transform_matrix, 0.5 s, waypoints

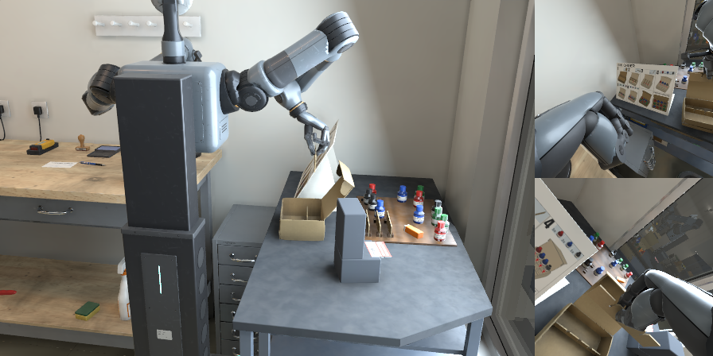R 271 -400 268, -20 -2 -98, 10 -100 0, 0, tips 16 39 124, 24 54 125, 6 55 125, -13 41 62. L 419 -17 396, -26 -19 -95, -78 62 9, 0, tips 24 -44 80, 23 -47 124, 6 -44 75, -13 -40 67. Base. Camera -1327 -502 723, 93 16 -33, 17 -99 0
right matrix: 0.974 0.095 -0.205 0.271 0.093 -0.995 -0.020 -0.400 -0.206 0.000 -0.979 0.268; gripper: 0.000; thumb: 0.016 0.039 0.124; index: 0.024 0.054 0.125; middle: 0.006 0.055 0.125; ring: -0.013 0.041 0.062
left matrix: -0.569 -0.780 -0.261 0.419 -0.763 0.619 -0.187 -0.017 0.307 0.092 -0.947 0.396; gripper: 0.000; thumb: 0.024 -0.044 0.080; index: 0.023 -0.047 0.124; middle: 0.006 -0.044 0.075; ring: -0.013 -0.040 0.067
base: 0.000 0.000 0.000

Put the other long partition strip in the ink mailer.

right matrix: 0.971 0.124 -0.204 0.246 0.114 -0.992 -0.059 -0.337 -0.210 0.034 -0.977 0.101; thumb: 0.016 0.043 0.123; index: 0.024 0.051 0.124; middle: 0.006 0.052 0.124
left matrix: -0.569 -0.780 -0.261 0.420 -0.763 0.619 -0.187 -0.018 0.308 0.093 -0.947 0.396; thumb: 0.023 -0.044 0.081; index: 0.023 -0.048 0.124
